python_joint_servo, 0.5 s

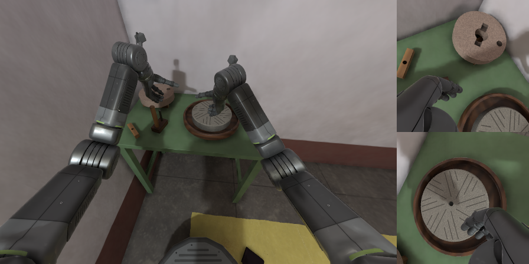R joints 67 6 -32 82 28 -98 140, 667 -22 196, 51 69 -51, 17 -67 -73, 76, tips 15 1 124, 21 92 125, 4 92 125, -12 93 122, -28 94 107. L joints 74 11 -22 73 29 -100 108, 696 139 237, 35 -71 -60, -37 -70 61, 96, tips 15 12 123, 21 -106 124, 4 -106 125, -13 -107 122, -28 -104 102. Torso joints 205. Base. Camera 146 15 551, 69 -1 -73, -1 -100 1
right.servo_j([1.174, 0.105, -0.565, 1.429, 0.484, -1.709, 2.447])
right.gripper.move(0.076)
right.move_thumb(0.015, 0.001, 0.124)
right.move_index(0.021, 0.092, 0.125)
right.move_middle(0.004, 0.092, 0.125)
right.move_ring(-0.012, 0.093, 0.122)
right.move_little(-0.028, 0.094, 0.107)
left.servo_j([1.286, 0.186, -0.385, 1.274, 0.508, -1.749, 1.892])
left.gripper.move(0.096)
left.move_thumb(0.015, 0.012, 0.123)
left.move_index(0.021, -0.106, 0.124)
left.move_middle(0.004, -0.106, 0.125)
left.move_ring(-0.013, -0.107, 0.122)
left.move_little(-0.028, -0.104, 0.102)
torso.move(0.205)
base.move(0.000, 0.000, 0.000)

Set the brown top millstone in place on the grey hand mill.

right.servo_j([1.173, 0.106, -0.565, 1.436, 0.484, -1.712, 2.449])
right.move_thumb(0.015, 0.002, 0.124)
right.move_index(0.021, 0.093, 0.125)
right.move_ring(-0.012, 0.092, 0.122)
right.move_little(-0.028, 0.095, 0.107)
left.servo_j([1.284, 0.187, -0.384, 1.280, 0.508, -1.752, 1.894])
base.move(0.129, 0.004, 0.072)
